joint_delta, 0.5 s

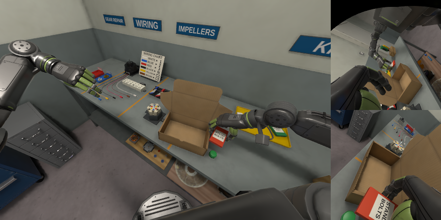R joints 89 103 -97 136 91 -49 -11, 310 -313 128, -1 0 -100, 76 65 -1, 53, tips 15 12 124, 24 80 126, 6 80 125, -10 43 56, -22 42 51. L joints 83 37 -56 56 132 -108 -103, 515 189 293, 9 -51 -85, 67 66 -33, 32, tips 15 -24 125, 24 -70 125, 7 -70 125, -10 -40 66, -22 -39 60. Torso joints 397. Base. Head -12 46. Camera 100 -18 567, 68 -14 -72, -21 -98 0

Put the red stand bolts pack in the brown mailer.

R496213514409430503638485t501513499i499493499m500493499r500500500l501499501 L500502501503501501501499t500500500i500500500m500500500l500500500 B500500500
